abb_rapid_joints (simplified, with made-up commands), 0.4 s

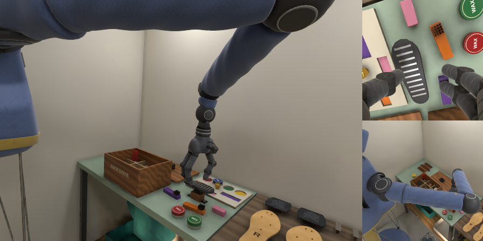R joints 101 66 -120 117 -67 -4 -17, 624 -432 109, 4 6 -100, -91 41 -1, 58, tips 0 -41 177, 15 40 178, -15 39 178. Torso joints 777. Base. Camera -38 -796 421, 81 57 -11, 58 -81 7
MoveAbsJ [101.2,66.0,-119.6,116.7,-66.9,-4.3,-17.4], v10, fine, tool0;
g_MoveTo 57.6;
Set_thumb [0.0,-40.8,176.7];
Set_index [15.2,39.5,178.2];
Set_middle [-15.2,39.2,178.0];
Set_torso [777.1];
Set_base [0.0,0.0,0.0];

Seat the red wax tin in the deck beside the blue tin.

MoveAbsJ [99.2,74.4,-121.1,126.5,-65.0,-9.7,-16.8], v300, fine, tool0;
g_MoveTo 57.9;
Set_thumb [0.0,-41.0,176.7];
Set_index [15.2,39.8,178.2];
Set_middle [-15.2,39.0,178.0];
Set_torso [778.6];
Set_base [-0.1,0.0,0.0];
